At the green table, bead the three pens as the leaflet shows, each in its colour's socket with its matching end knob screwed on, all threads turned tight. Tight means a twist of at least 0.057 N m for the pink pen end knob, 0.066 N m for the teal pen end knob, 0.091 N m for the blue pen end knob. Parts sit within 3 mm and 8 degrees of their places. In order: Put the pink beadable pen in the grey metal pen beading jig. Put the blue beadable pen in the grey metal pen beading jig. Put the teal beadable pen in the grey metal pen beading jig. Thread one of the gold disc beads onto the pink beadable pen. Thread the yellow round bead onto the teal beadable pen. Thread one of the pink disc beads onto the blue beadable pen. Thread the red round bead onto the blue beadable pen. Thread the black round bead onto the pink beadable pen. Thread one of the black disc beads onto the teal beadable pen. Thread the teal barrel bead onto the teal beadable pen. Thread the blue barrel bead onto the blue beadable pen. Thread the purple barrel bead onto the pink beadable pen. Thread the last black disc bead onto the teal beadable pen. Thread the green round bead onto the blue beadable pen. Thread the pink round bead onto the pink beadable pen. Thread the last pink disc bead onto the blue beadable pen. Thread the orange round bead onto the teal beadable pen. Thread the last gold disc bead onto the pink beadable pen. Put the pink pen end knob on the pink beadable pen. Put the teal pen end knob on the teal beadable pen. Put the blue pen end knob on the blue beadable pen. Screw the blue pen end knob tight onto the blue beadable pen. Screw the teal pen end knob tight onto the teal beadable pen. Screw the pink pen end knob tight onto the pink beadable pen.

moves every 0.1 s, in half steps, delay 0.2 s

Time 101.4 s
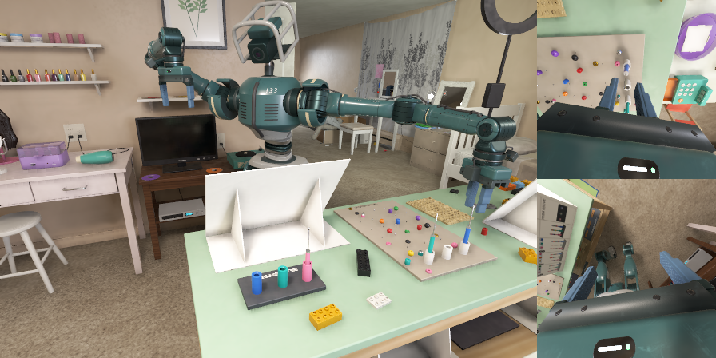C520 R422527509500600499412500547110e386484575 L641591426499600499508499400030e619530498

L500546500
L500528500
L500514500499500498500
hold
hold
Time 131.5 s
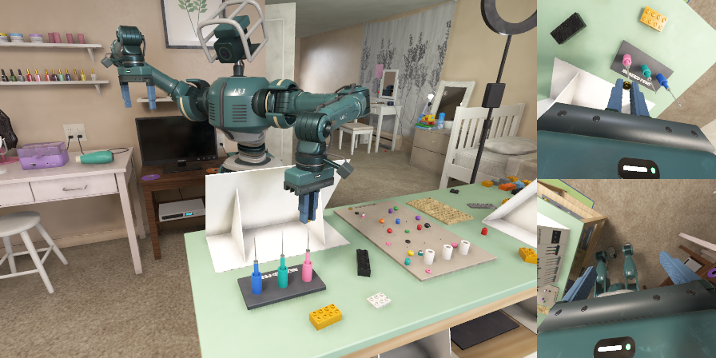C520 R392527501500600499411500546110e355484566 L522580399499600500417499444014e563520463

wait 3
L502502499
L502504495
L503506492
L505506491
L504508494
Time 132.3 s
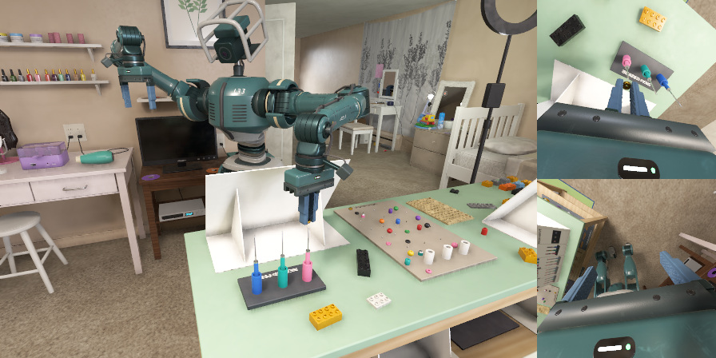C520 R392527501500600499411500546110e355484566 L522581399499600500417499444014e563520463

L501510497
L500512500
L500512500
L500508500
hold
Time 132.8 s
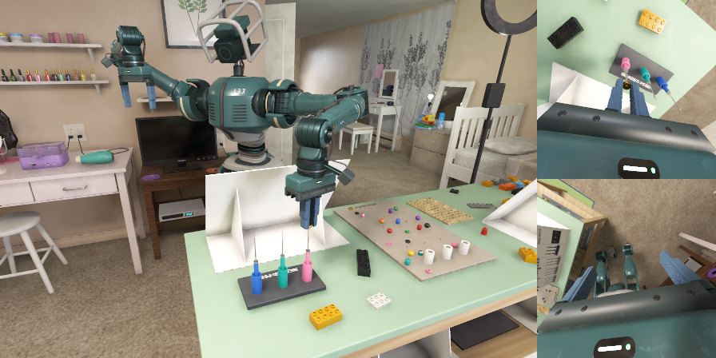C520 R392527501500600499411500546110e355484566 L523584398499600500417499444014e562521462

hold
L501512502
L503526501
L503540501
L500548500
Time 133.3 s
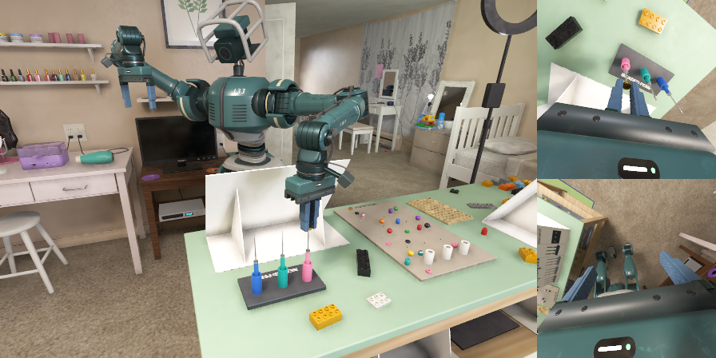C520 R392527501500600499411500546110e355484566 L523586398499600500417499444014e562522462

L500546500
L500540500
L500528500
L498518501500500500514
hold
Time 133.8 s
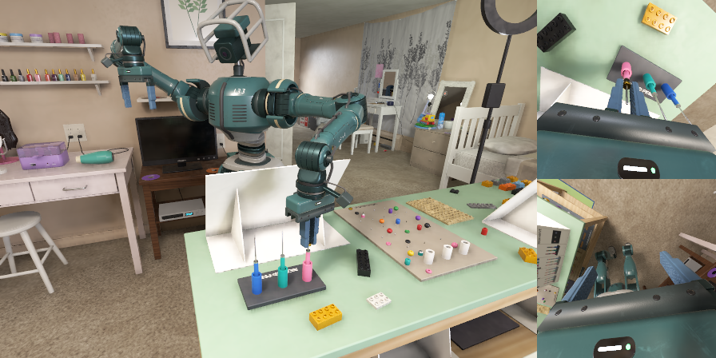C520 R392527501500600499411500546110e355484566 L523597398499600500417499444014e561525462

L500502500
hold
L500498500
L500484500e501488502
L500466500e503482503
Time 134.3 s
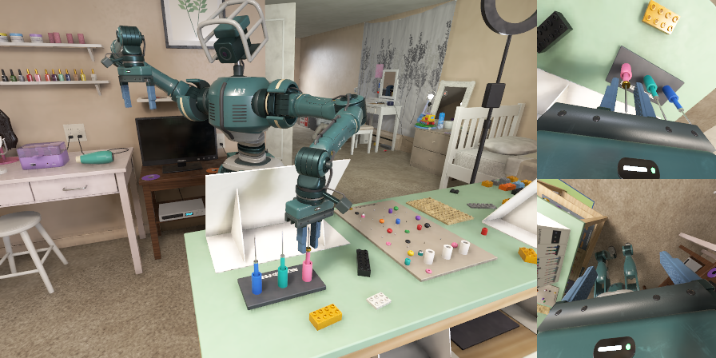C520 R392527501500600499411500546110e355484566 L523599398499600500417499444028e561526461

L500442500e507478506
L500430500
L501432502
L504446505500498500500
L514468512500494500500
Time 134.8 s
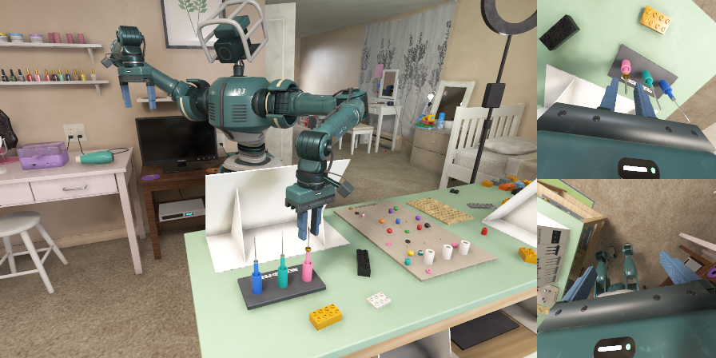C520 R392527501500600499411500546110e355484566 L523586398499600499417499444028e563521463

L526486519500488500500
L543506534500482500500
L559520546500478500500
L572532552502472499500
L577538547502466499500
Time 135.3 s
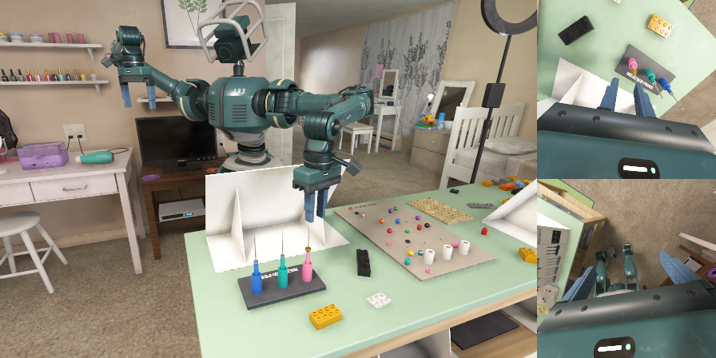C520 R392527501500600499411500546110e355484566 L530581404499600499423498436028e572522470

L583542541500466500500
L590542533500468500500
L595542529500470500500
L597544523502472499500
L597544519500476500500
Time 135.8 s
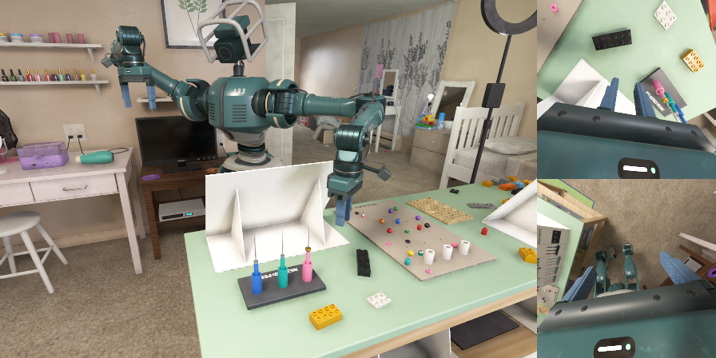C520 R392526501500600499411500546110e355484566 L553591415499600499446499416028e585527485

L599542516500476500500
L599542516500474500500
L598542515500472500500
L595542514500472500500
L590538511500474500500
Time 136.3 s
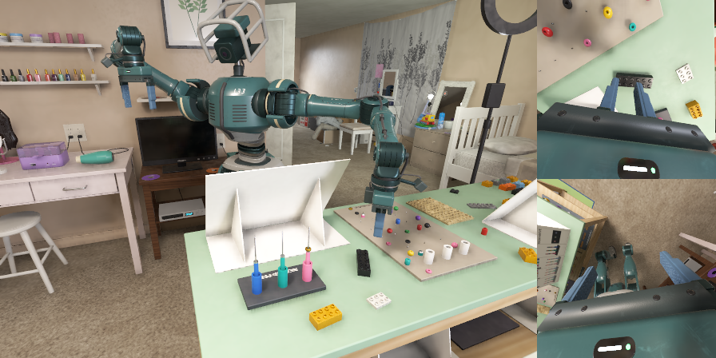C520 R392527501500600499411500546110e355484566 L579603420499600499468499405028e589529493

L574532510499478498500
L557524506499482498500
L539516505500488500500
L523510503500494500500
L509504501
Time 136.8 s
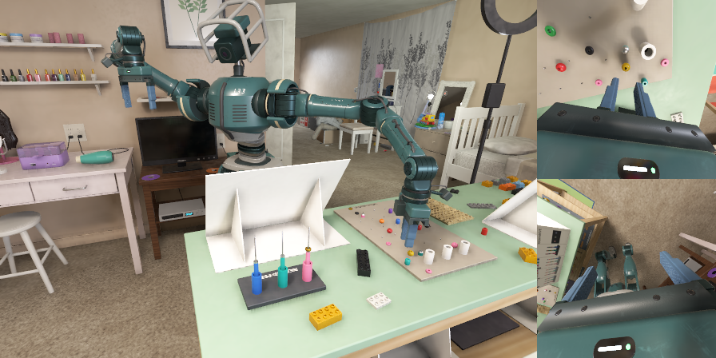C520 R392527501500600499411500546110e355484566 L599612422499600499488499401028e589529492

hold
L500500500
L500500500
L500502500
L500512500
L500522500
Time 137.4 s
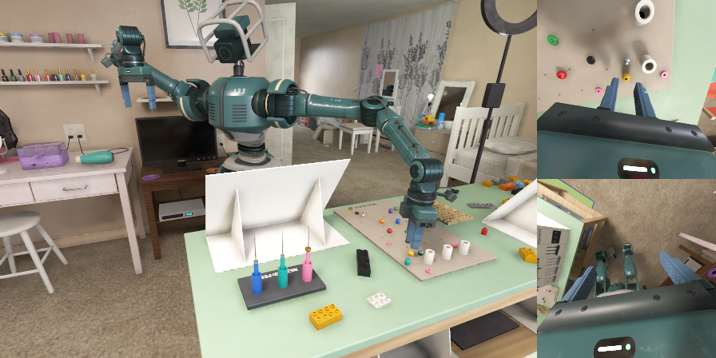C520 R392527501500600499411500546110e355484566 L601613422499600499490499401028e589529492

L500530500
L501534502
L500528500
L500518500
L500508500
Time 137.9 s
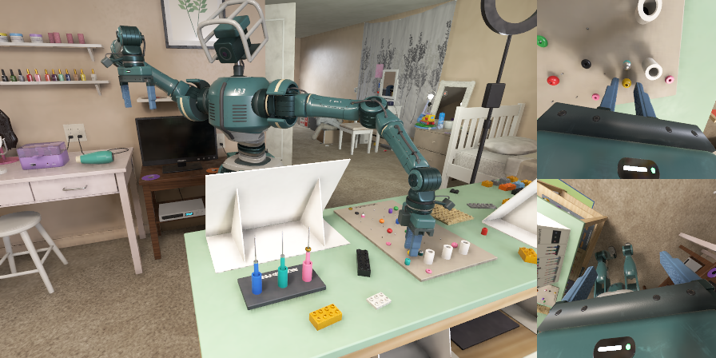C520 R392527501500600499411500546110e355484566 L601620423499600499490499401028e587530488

hold
L500500500
L500500500500500500472
hold
hold
hold
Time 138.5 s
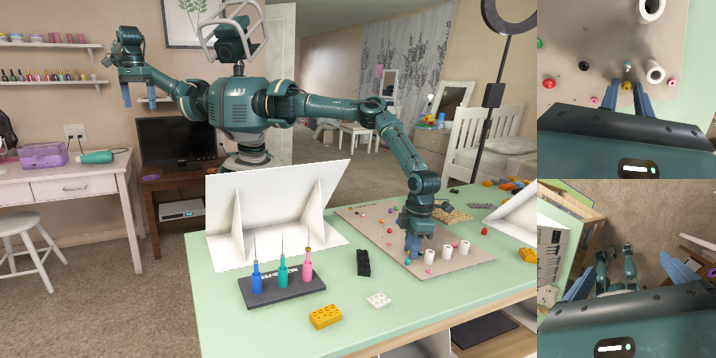C520 R392527501500600499411500546110e355484566 L601622423499600499490499401017e586530487

L500498500
L500488500
L497478499
L488468497500506500500
L475464493500512500500
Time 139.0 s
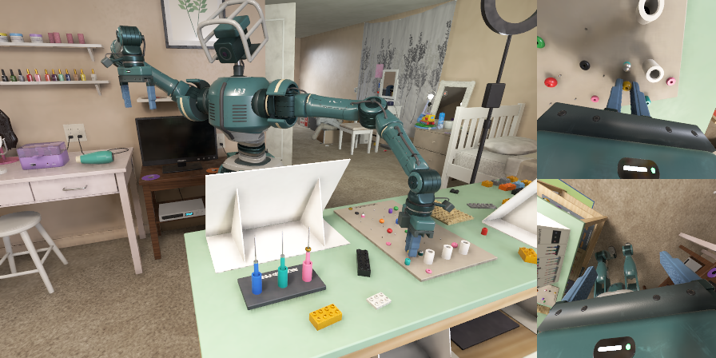C520 R392527501500600499411500546110e355484566 L601619422499600499489499401015e587530489

L452456484500518500500
L430450478500524500500
L413448474500524500500
L406450473500520500500
L402452470500520500500
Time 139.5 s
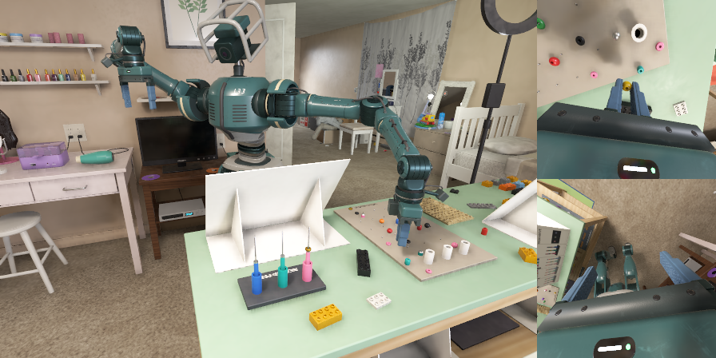C520 R392527501500600499411500546110e355484566 L586607418499600499473499404015e588529491

L402454470503520501500
L402454470503522501500
L401454468500524500500
L402454470500526500500
L402454470500526500500e461484456
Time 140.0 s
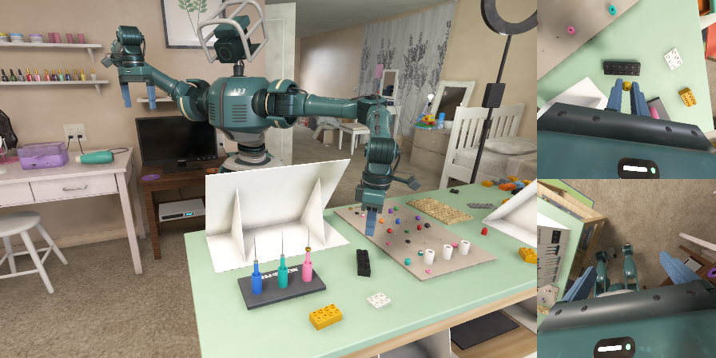C520 R392527501500600499411500546110e355484566 L560594410499600499454499411015e583527482

L402454470501526502500e456480454
L402456470501526502500e451478451
L402456470500524500500
L400456471498522501500
L402462470498522501500
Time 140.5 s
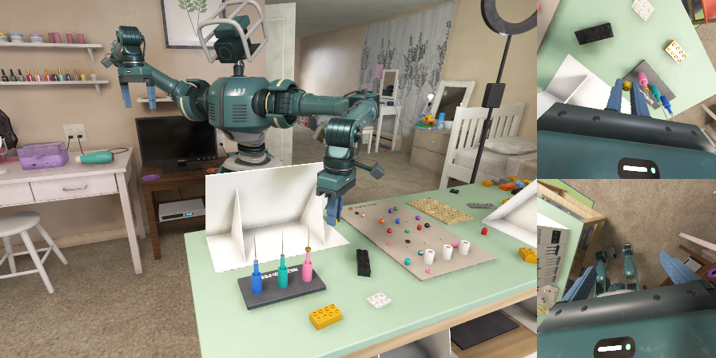C520 R392527501500600500411500546110e355484566 L534582402499600500434499425015e571523469

L408472472500522500500
L420484476500522500500
L435496480500522500500
L455508487500516500500
L470518491500510500500
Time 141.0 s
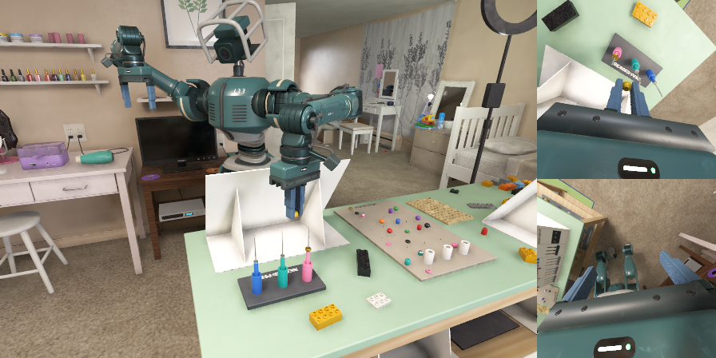C520 R392527501500600499411500546110e355484566 L510576395499600500419499441015e554520458

L484522494
L492522497498502501500
L497514499
hold
hold
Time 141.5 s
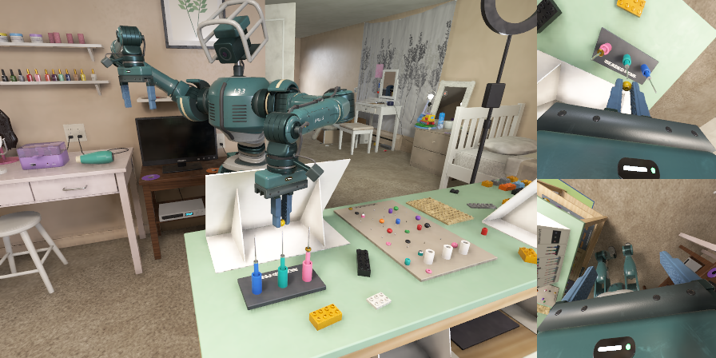C520 R392527501500600499411500546110e355484566 L506580394499600499417499444015e551521456

hold
L503504497
L504508494
L504510494
L500510496
L499510498
L500510500e497496497
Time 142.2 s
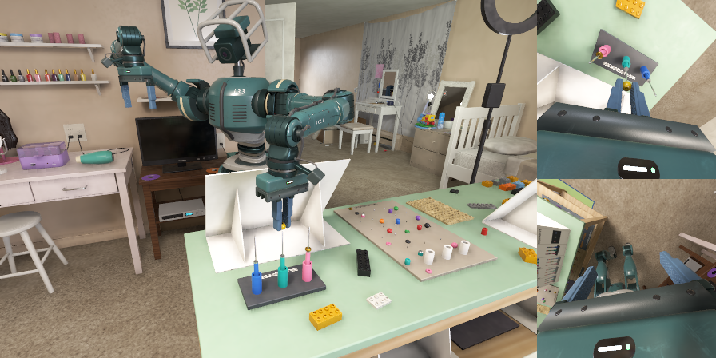C520 R392527501500600499411500546110e355484566 L507582393499600499417499444015e550522456

L502510499
L500506500
hold
L500500500
hold
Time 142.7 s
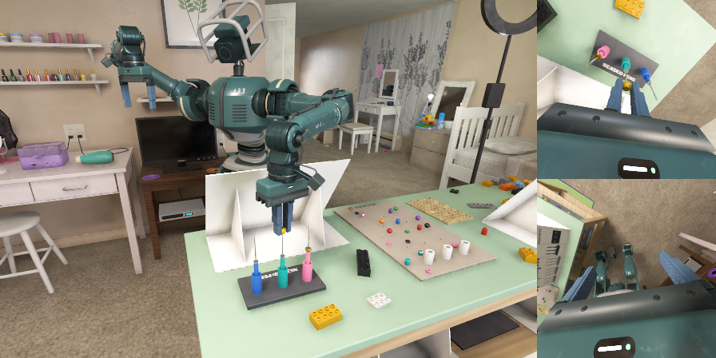C520 R392527501500600499411500546110e355484566 L507584393499600499417499444015e550522456

L500500500
L502510499
L502522499
L502538499
L500548500
L500548500
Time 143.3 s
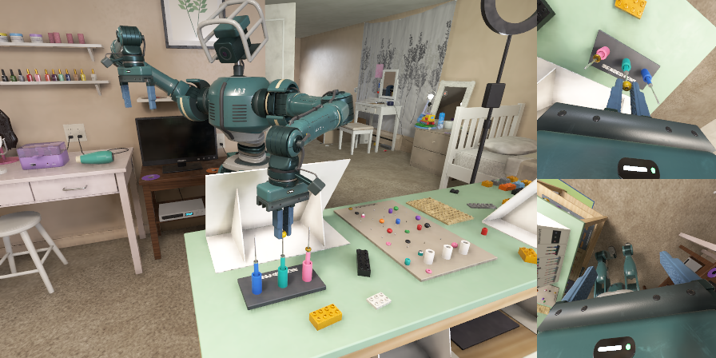C520 R392527501500600499411500546110e355484566 L507589393499600499417499444015e550524456

L500542500
L500530500500500500500
L500518500500500500511
L499508498
hold
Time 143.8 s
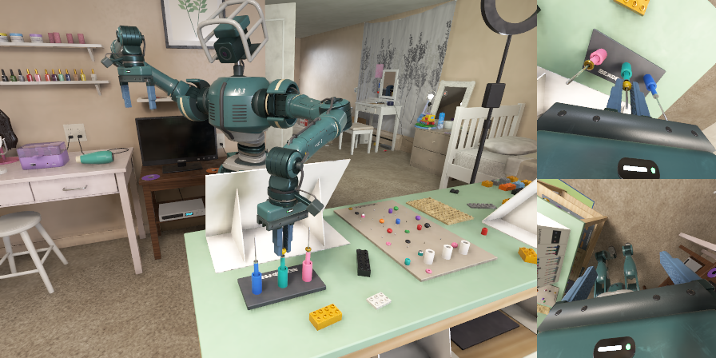C520 R392527501500600499411500546110e355484566 L507598393499600500417499444025e548528455

L500500500
L500498500
L500486500
L500468500
L500446500
L502432499e506470504
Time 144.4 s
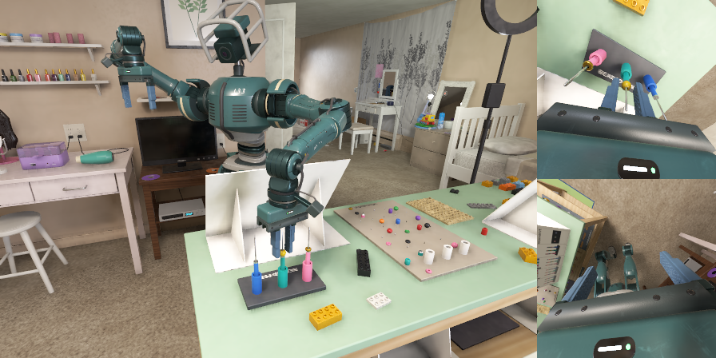C520 R392527501500600499411500546110e355484566 L507597393499600500417499444026e549527455

L503434501e503466501
L504446505e505476502
L510466513502496499500
L520482522500490500500
L538500538500488500500
